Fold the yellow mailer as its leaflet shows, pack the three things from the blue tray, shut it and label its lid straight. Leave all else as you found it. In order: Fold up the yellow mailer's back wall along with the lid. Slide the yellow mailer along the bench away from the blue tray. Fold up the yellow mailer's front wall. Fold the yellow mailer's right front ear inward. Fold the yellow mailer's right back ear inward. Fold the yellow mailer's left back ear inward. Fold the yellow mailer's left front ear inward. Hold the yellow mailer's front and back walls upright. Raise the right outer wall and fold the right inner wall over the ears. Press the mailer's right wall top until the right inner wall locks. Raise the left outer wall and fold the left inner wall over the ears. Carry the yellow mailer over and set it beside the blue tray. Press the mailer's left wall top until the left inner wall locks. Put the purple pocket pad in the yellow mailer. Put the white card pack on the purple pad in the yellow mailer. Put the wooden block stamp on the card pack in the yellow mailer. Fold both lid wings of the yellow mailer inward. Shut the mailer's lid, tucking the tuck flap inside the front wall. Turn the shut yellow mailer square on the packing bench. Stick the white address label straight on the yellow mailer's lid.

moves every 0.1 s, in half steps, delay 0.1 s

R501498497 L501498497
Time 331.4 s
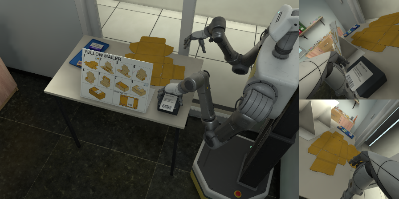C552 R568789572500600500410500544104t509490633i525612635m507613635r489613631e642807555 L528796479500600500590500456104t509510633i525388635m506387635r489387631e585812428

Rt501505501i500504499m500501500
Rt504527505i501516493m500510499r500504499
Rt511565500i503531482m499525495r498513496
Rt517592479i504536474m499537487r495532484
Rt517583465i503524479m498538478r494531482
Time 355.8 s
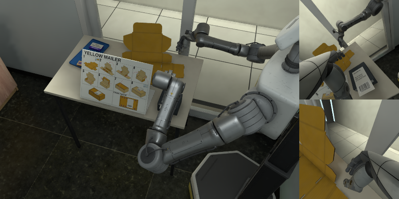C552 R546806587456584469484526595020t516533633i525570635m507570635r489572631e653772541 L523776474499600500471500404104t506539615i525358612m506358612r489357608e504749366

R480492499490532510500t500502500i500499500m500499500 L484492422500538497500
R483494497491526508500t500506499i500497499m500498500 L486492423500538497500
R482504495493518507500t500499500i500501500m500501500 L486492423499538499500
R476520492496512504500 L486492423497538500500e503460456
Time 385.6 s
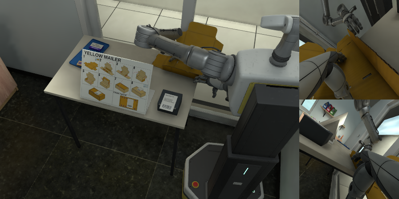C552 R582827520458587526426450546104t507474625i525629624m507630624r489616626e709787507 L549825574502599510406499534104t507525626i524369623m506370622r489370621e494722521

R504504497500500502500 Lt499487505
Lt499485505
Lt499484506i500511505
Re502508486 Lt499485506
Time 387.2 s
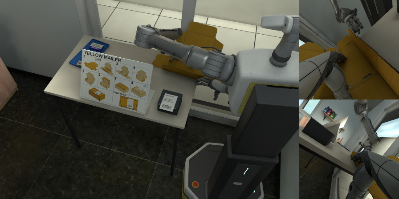C552 R584828517455585527427448544104t507474626i525629624m507630624r489629621e708806468 L549825574502599510406499534104t507525626i524368622m506370621r489370621e494722521

R502498500498500498500 Lt499488505
R506492499491500493500 Lt499487505m500502502
R510482496483500487500 Lt499486505i500510505
R513474494477500482500 Lt499486505
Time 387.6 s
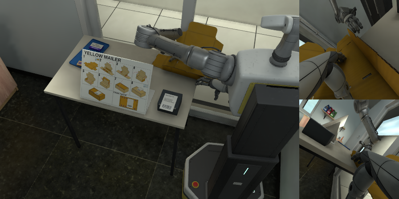C552 R585827517458588523425452546104t507474626i525629624m507630624r489629621e708805471 L549825574502599510406499534104t507525627i524368622m506370622r489370621e494722521

R515472491472500478500 Lt499487505
R516472489471498475500 Lt499488505
R516470489471498475500 Lt499489505i501509505
R517470491469500475500 Lt499488505
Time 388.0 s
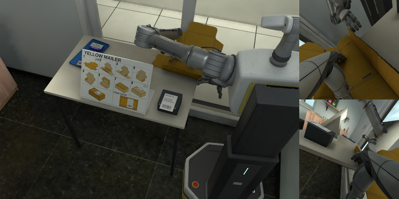C552 R589822514473596504419475553104t507474626i525629624m507630624r489629621e708799487 L549825574502599510406499534104t507525627i524369622m506370622r489370621e494722521

R515470491470500477500 Lt499485505i500510505
R515470491472498477500 Lt499483506i500512505m500503502
R517472491472498477500 Lt499483506
R515478491476498480500 Lt499485506i500511505m500502502
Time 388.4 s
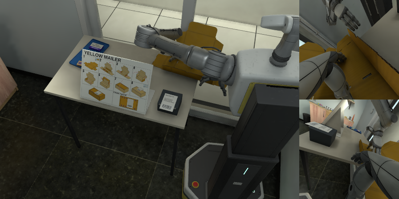C552 R593816511490598483417501555104t507474626i525629624m507630624r489629621e704793501 L549825574502600510406499534104t507525627i524369623m506370622r489370621e494722521

R517488493483500485500 Lt499485505
R529508491493498493500 Lt499485505
R539524489502494500500 Lt499484506
R540530495507494503500 Lt499486505
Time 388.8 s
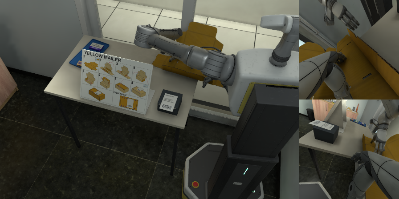C552 R598815508499596474417514553104t507474626i525629624m507630624r489629621e703789506 L549825574502599510406499534104t507524626i524368622m506370622r489370621e494722521

R536524508505496503500 Lt499488505i500509505m500502502
R532514533 Lt499488504
R530506556 Lt499489504i500509504
R530504568500500500500r499501500 Lt499490504m500501501
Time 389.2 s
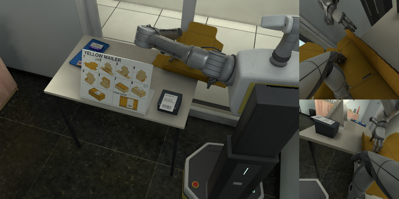C552 R606820514498597476415511551104t507474626i525629624m507630624r490629621e715787504 L549825574502599510406499534104t507525626i524368623m506370622r489370621e494722521

R522504571500498502500 Lt499491504i501508504
R505504574501496506500 Lt499491504
R485504578501492508500 Lt499489504i501508504m500501502
R467502577499488508500 Lt499486505i501510505m500502502
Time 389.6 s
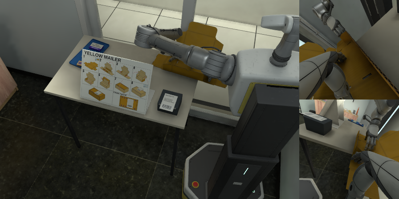C552 R609821528496597476413508549104t507474626i525629624m507630624r489629621e718782508 L549825574502599510406499534104t507525626i524369622m506371622r489370621e494722521

R456500573499484508500 Lt499485505
R449500560501482506500 Lt499487505m500502502
R447500544503484504500 Lt499488505i500509505
R445500524502488502500i500502499 Lt499489504i500509504m500501502
